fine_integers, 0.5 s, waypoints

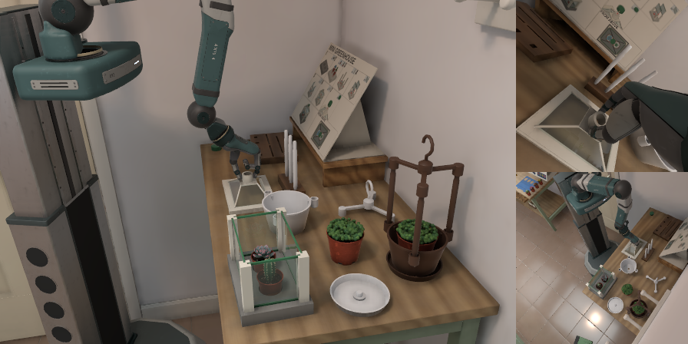R 411 173 69, -2 4 -100, 94 34 0, 15, tips 15 26 124, 15 68 125, 6 44 70. Base. Camera 679 -990 652, -18 88 -43, 98 17 -5
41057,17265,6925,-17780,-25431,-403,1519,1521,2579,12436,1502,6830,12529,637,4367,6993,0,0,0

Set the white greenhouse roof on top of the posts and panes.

41059,17273,8614,-17807,-25433,-384,43,1624,3278,12335,1605,6132,12428,642,4370,6497,-1,0,-1
